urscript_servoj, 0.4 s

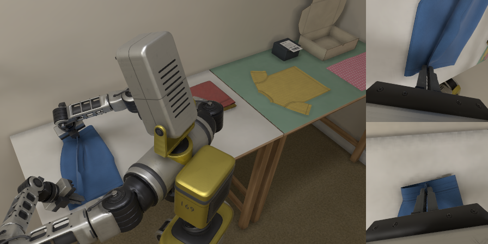R joints 84 -4 -109 40 -105 80 -110, 610 -82 26, 24 -37 -90, -39 -88 25, 5. L joints 70 58 -92 105 115 -61 10, 353 143 21, -25 -59 -77, -31 -70 64, 4. Torso joints 391. Base. Camera -341 577 1100, 39 -63 -67, -83 -56 4
servoj([1.4720, -0.0718, -1.8985, 0.6926, -1.8392, 1.3918, -1.9136]) # right
rq_move(243) # right
servoj([1.2230, 1.0112, -1.6142, 1.8397, 2.0102, -1.0670, 0.1770]) # left
rq_move(245) # left
set_torso([0.391])
set_base([0.000, 0.000, 0.0000])

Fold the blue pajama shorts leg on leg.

servoj([1.4621, -0.0843, -1.9000, 0.6702, -1.8433, 1.3779, -1.9157]) # right
rq_move(255) # right
servoj([1.2207, 1.0148, -1.6121, 1.8287, 2.0156, -1.0791, 0.1649]) # left
rq_move(255) # left
set_base([0.000, 0.000, 0.0004])
